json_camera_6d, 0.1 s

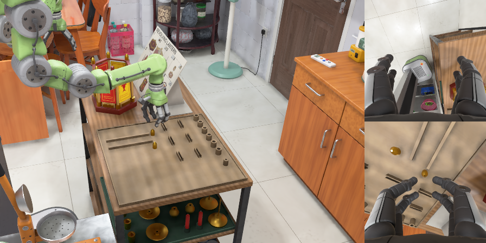R -110 -6 1717, -5 83 56, -75 -40 53, 30, tips 18 -23 147, 18 23 147, -18 23 146, -18 -23 146. L -604 -365 2042, -4 83 55, 99 -3 13, 126, tips 18 74 147, 18 -74 147, -18 -74 147, -18 74 147. Base. Camera 1028, 4 -83 -56
{"right": {"position": [-0.110, -0.006, 1.717], "rotation": [-0.657, 0.393, -0.644, -0.753, -0.396, 0.526], "gripper": 0.030, "thumb": [0.018, -0.023, 0.147], "index": [0.018, 0.023, 0.147], "middle": [-0.018, 0.023, 0.146], "ring": [-0.018, -0.023, 0.146]}, "left": {"position": [-0.604, -0.365, 2.042], "rotation": [-0.124, -0.553, 0.824, 0.991, -0.034, 0.126], "gripper": 0.126, "thumb": [0.018, 0.074, 0.147], "index": [0.018, -0.074, 0.147], "middle": [-0.018, -0.074, 0.147], "ring": [-0.018, 0.074, 0.147]}, "base": [0.000, 0.000, 0.000]}

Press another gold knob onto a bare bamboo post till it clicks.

{"right": {"position": [-0.111, 0.003, 1.723], "rotation": [-0.643, 0.406, -0.650, -0.765, -0.382, 0.518], "gripper": 0.031, "thumb": [0.018, -0.023, 0.147], "index": [0.018, 0.024, 0.147], "middle": [-0.018, 0.023, 0.146], "ring": [-0.018, -0.023, 0.147]}, "left": {"position": [-0.605, -0.365, 2.042], "rotation": [-0.124, -0.553, 0.824, 0.991, -0.033, 0.127], "gripper": 0.126, "thumb": [0.018, 0.074, 0.147], "index": [0.018, -0.074, 0.147], "middle": [-0.018, -0.074, 0.147], "ring": [-0.018, 0.074, 0.147]}, "base": [0.000, 0.000, 0.000]}
